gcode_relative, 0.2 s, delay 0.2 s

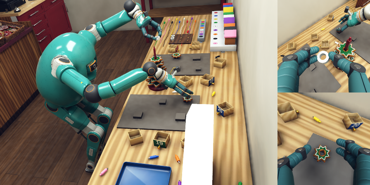R 787 -263 74, 70 20 -68, 41 -90 16, 55, tips 0 -37 145, 12 36 146, -12 36 147. L 603 -10 272, 67 -37 -65, -63 -75 -22, 21, tips 0 19 146, 12 -18 147, -12 -20 147. Base. Camera 920 -1399 866, -27 79 -56, 96 23 -14

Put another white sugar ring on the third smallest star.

T1 G91 G1 X0.0 Y0.0 Z0.0 A0.0 B0.0 C0.0 S55.8
T2 G91 G1 X-2.0 Y-29.0 Z3.3 A0.0 B0.3 C-0.9 S18.5
